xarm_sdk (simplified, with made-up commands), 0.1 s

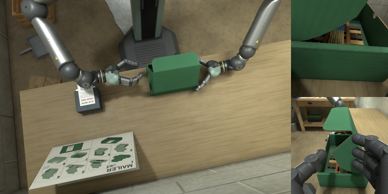R 470 -169 1069, -3 99 -16, 100 4 8, 39, tips 0 -29 145, 23 27 147, 0 27 147, -23 27 147. L 485 121 902, -4 -96 -27, -100 3 1, 126, tips 0 91 134, 23 -96 134, 0 -89 136, -23 -87 138. Base. Camera 780 -193 2009, -19 4 -98, 19 98 0
right.set_servo_cartesian([469.6, -169.2, 1068.6, 154.3, -79.9, 117.6])
right.set_gripper_position(260)
right.move_thumb(0.0, -29.0, 144.5)
right.move_index(23.0, 27.4, 146.7)
right.move_middle(0.0, 27.3, 146.7)
right.move_ring(-23.0, 27.3, 146.5)
left.set_servo_cartesian([484.5, 121.3, 901.6, 178.4, -74.2, -90.4])
left.set_gripper_position(850)
left.move_thumb(0.0, 90.8, 134.5)
left.move_index(23.0, -96.0, 133.5)
left.move_middle(0.0, -89.3, 136.3)
left.move_ring(-23.0, -87.0, 138.2)
base.move(0.0, 0.0, 0.0)

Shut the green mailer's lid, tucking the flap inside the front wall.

right.set_servo_cartesian([487.3, -161.4, 1053.6, 127.0, -76.0, 151.7])
right.set_gripper_position(261)
right.move_index(23.0, 27.4, 146.8)
right.move_middle(0.0, 27.5, 146.7)
right.move_ring(-23.0, 26.8, 146.2)
left.set_servo_cartesian([485.1, 121.3, 901.4, 177.8, -74.1, -90.0])
left.move_thumb(0.0, 74.7, 143.1)
left.move_index(23.0, -90.6, 137.5)
left.move_middle(0.0, -85.4, 138.4)
left.move_ring(-23.0, -71.8, 145.3)
base.move(0.1, 0.1, 0.0)
